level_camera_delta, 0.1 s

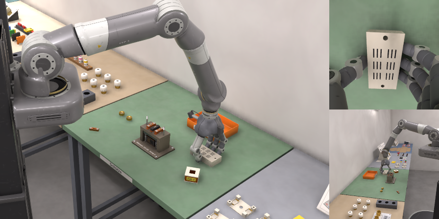R 210 1099 1488, 1 100 0, 73 -1 68, 56, tips 0 -41 176, 30 38 178, 0 39 178, -30 39 178. Base. Camera 1123, 2 52 85, 100 -4 0

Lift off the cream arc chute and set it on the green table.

R500501500500500500507t500496500i500503500m500503500r500503500
